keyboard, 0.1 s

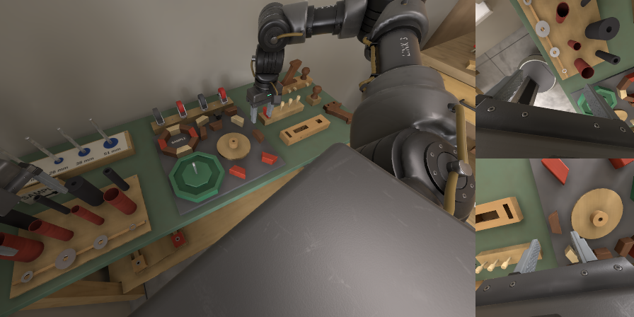R 87 470 523, 0 100 0, -87 0 -49, 57. L -386 354 115, 0 100 0, 23 0 97, 110. Camera 1464, 0 82 58, 100 0 0

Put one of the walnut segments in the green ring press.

R> f15 x22
